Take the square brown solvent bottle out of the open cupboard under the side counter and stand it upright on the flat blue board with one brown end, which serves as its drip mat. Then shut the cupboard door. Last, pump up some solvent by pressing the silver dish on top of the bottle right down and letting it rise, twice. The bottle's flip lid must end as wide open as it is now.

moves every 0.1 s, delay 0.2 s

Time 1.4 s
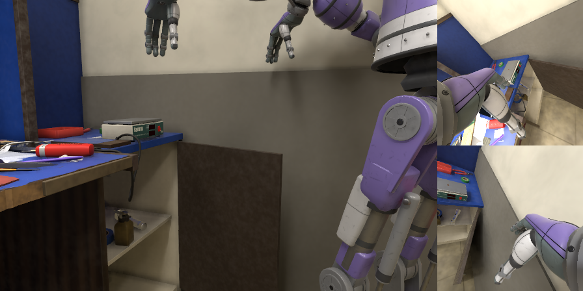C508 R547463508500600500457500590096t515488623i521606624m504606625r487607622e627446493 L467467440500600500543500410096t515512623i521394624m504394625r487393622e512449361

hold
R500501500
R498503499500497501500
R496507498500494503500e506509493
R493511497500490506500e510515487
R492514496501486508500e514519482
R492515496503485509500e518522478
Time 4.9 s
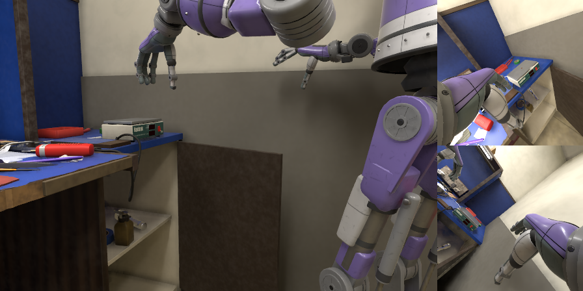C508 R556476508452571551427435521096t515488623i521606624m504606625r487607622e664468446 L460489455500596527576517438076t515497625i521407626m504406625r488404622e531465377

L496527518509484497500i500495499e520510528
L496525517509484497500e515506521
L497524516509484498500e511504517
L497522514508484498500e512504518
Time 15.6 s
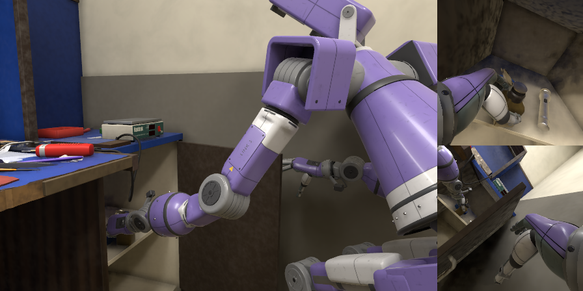C508 R556568508452571551427435522096t515488623i521606624m504606625r487607622e663555444 L417606503493558581600502508047t516488624i521427625m504425625r487423621e501553424

L518485501501500500500
L529486500
L538485498500501500500
L544481496500502500500
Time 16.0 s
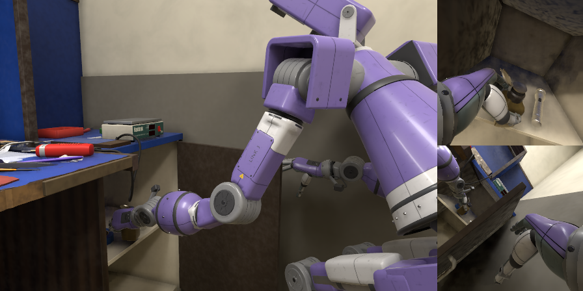C508 R556568508452571551427435522096t515488623i521606624m504606625r487607622e663555444 L425600503493558581600502508047t516488624i521427625m504425625r487423621e512559423

L539472491500502500500e533509478
L531462487501503500500e516501466
L524456486501504500500e503496462
L519455486500504500500e499494468
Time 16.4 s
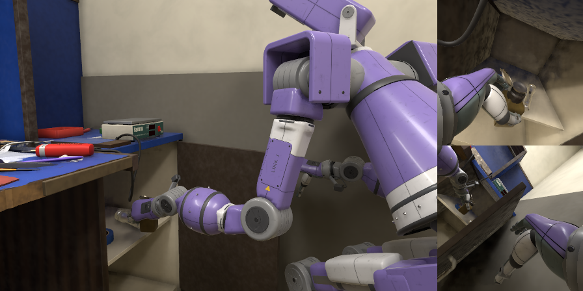C508 R556568508452571551427435522096t515488623i521606624m504606625r487607622e663556444 L441588499495558581600502505047t516488624i521427625m504425625r487423621e526563413

L518454485500504500500e499494473
L518452484501504500500e498493475
L518452484501504499500
L516453485500504499500
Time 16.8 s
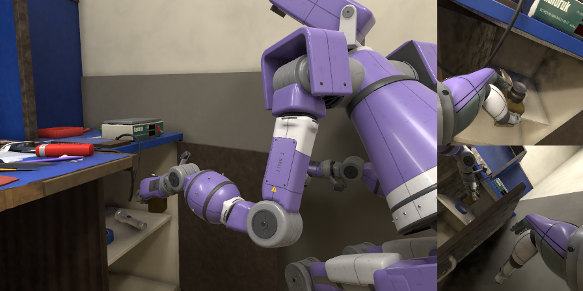C508 R556568508452571551427435522096t515488623i521606624m504606625r487607622e663555444 L448571493498558581600502501047t516488624i521427625m504425625r487423621e527562404

L511452484500504500500t500476496
L504451482
L497453481
L492452481501502500500
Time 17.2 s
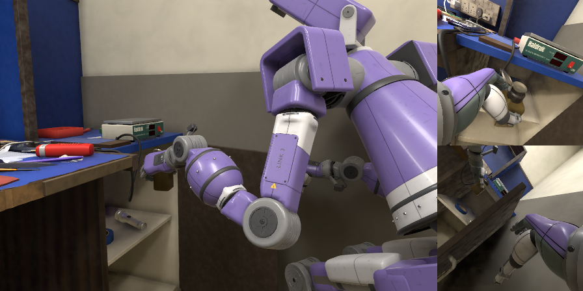C508 R556568508452571551427435522096t515488623i521606624m504606625r487607622e663555444 L454548484501558581600502497047t516488624i521427625m504425625r487423621e522557394

L488455483
L486458484500501500500
L487469489
L489478493
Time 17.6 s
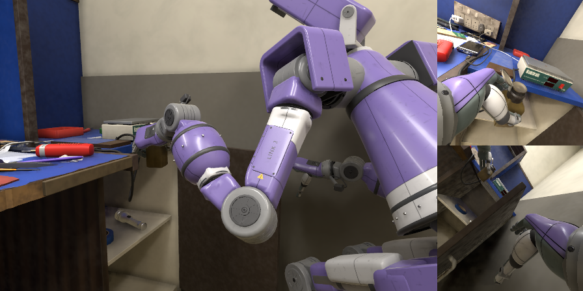C508 R556568508451571551427435522096t515488623i521606624m504606625r487607622e663555444 L449529476502558582600502496047t516488624i521427625m504425625r487423621e509550390

L494489497
hold
hold
L492490497
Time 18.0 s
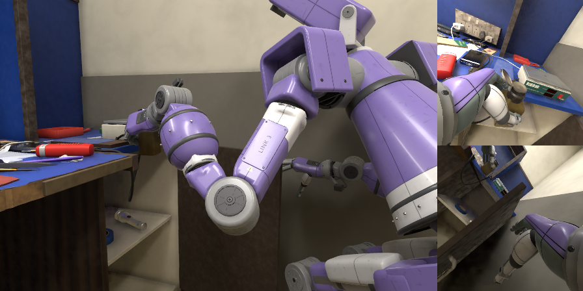C508 R556568508452571551427435522096t515488623i521606624m504606625r487607622e663555444 L447523474503558582600502496047t516488624i521427625m504425625r487423621e504547389

L483480495
L473473497
L465470502
L458471508
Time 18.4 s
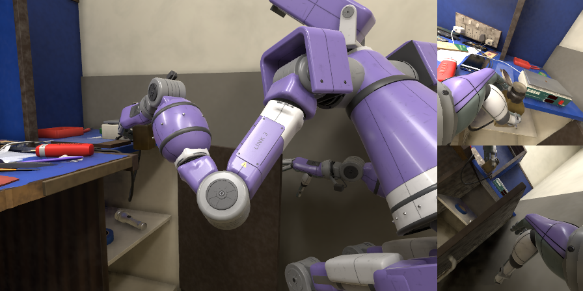C508 R556568508452571551427435522096t515488623i521606624m504606625r487607622e663555444 L440516473503558582600502495047t516488624i521427625m504425625r487423621e497542390

L456477512
L454479515
L453482517
L453491517
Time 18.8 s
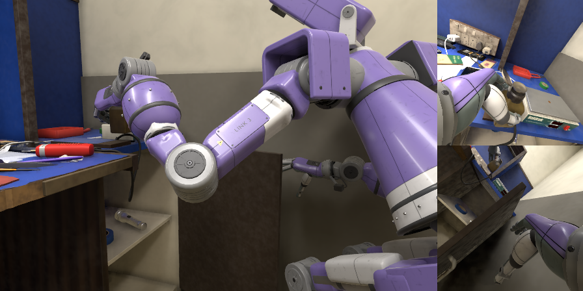C508 R556568508452571551427435522096t515488623i521606624m504606625r487607622e663555444 L421505478503558582600501495047t516488624i521427625m504425625r487423621e482528395

L456503515t499477496i499512498r501503500
L467515511
L480523507
L490522504
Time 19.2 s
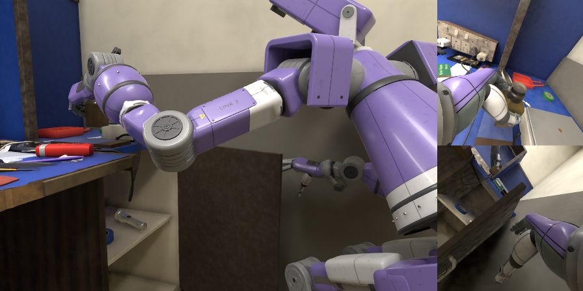C508 R556568508452571551427435522096t515488623i521606624m504606625r487607622e663555444 L403505484503558581600501495047t515488624i521428625m504425625r488423622e474517400

L496517502
L499514500
L500512500
hold
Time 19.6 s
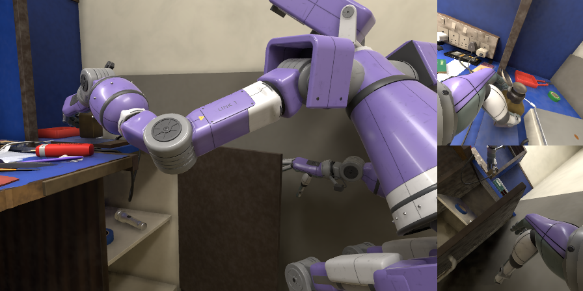C508 R556568508452571551427435522096t515488623i521606624m504606625r487607622e663555444 L400513486503558582600502495047t514489624i521428625m504425625r488423622e475520401

L500502500t501482498i500509498m501506499r500503500
Lt500494500i500503500m500502500r500501500
Lt500501500i500499500m500499500r500499500
Lt499501500i500499500r500498500
Lt499501500i500498500m500498500r500498500
Lt499502500i500498500m500498500r500497500
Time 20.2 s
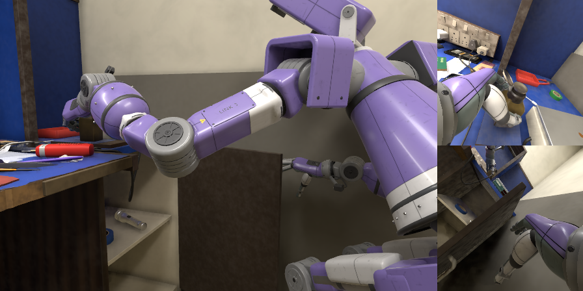C508 R556568508452571551427435522096t515488623i521606624m504606625r487607622e663555444 L400515485502558582600502496051t515491624i521426625m504424625r488422622e475521401

Lt500505500i500493500m500493500r500494500
Lt500509500i500486500m500488500r500489500
Lt500507500i500487500m500489500r500490500
Lt500502500i500492500m500493500
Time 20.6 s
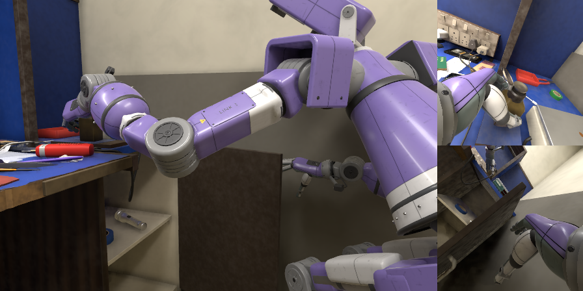C508 R556568508452571551427435522096t515488623i521606624m504606625r487607622e663555444 L400515485502558582600502496064t514496625i521418626m504416626r488415622e475521401

Lt501499500
hold
Lt500499500
Lt500499500
hold
L500499499
L499497494
L499494487
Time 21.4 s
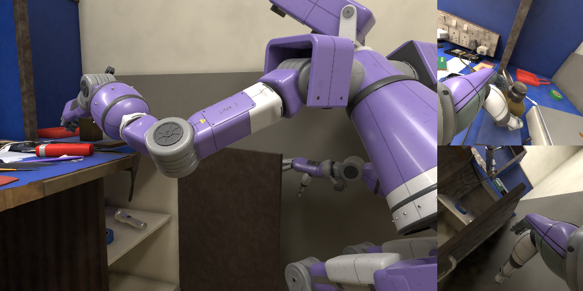C508 R556568508452571551427435522096t515488623i521606624m504606625r487607622e663555444 L400515485502558582600502496073t515497625i521410626m504409625r488409622e475521401

L499491481499499500500
L503490478497499500500
L518489477492498501500
L534490479488496502500
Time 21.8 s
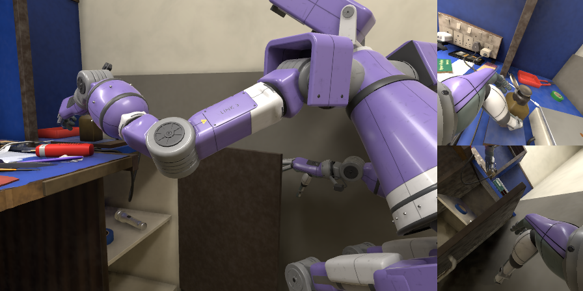C508 R556568508452571551427435522096t515488623i521606624m504606625r487607622e663555444 L399512479502558581600502497073t515497625i521410626m504409625r488409622e476521398

L546494489485494503500
L552500501484494502500t500498500i500501500m500503500r500502500
L553506509483495502500t500492500i500507500m500508500r500508500
L553509513483495502500t500489500i500510500m500512500r500512500
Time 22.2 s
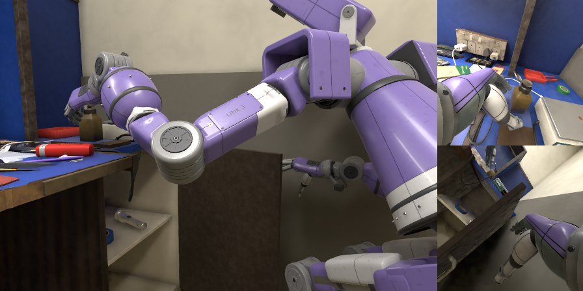C508 R556568508452571551427435522096t515488623i521606624m504606625r487607622e663556444 L415509472494572569600506503073t515497625i521410626m504409625r488409622e480522391

L551513514482495502500t500489500i500510500m500512500r500512500e488473498
L547518512482495502500t500491500i500505500m500505500r500505500e484463502
L539524510482496503500t500497500i500505500m500503500r500504500
L533530508482497503500t500498500
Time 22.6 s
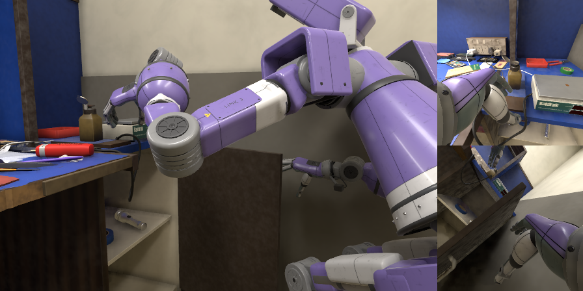C508 R556568508452571551427435522096t515488623i521606624m504606625r487607622e663556444 L437514476485587548599511510049t515486625i521421626m504423626r488422622e475512390

L520536505484497504500m500502499
L508541500485498505500t499500500m500501500
L499546496486498506500t500499500e491424534
L493549495486498507500e493444550
